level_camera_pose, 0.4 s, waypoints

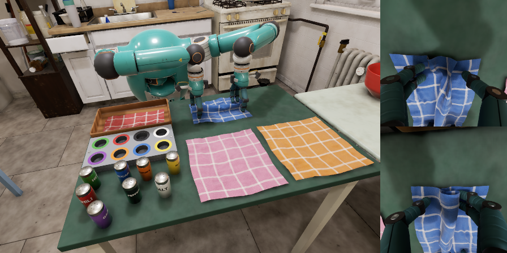R 2 459 693, 0 100 -2, -18 2 98, 50, tips 0 -34 145, 12 33 147, -12 33 146. L 183 457 731, 1 100 -5, 19 -6 -98, 70, tips 0 44 146, 12 -44 147, -12 -42 147. Base. Camera 480, -4 61 79, 100 6 0
R500615423500600498482502598050t500500500i500500500m500500500 L546614433501600495519494402070t500500500i500500500m500500500 B500500500

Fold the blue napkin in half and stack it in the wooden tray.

R500615424499600500482500598050 L546616433501600495519494402070
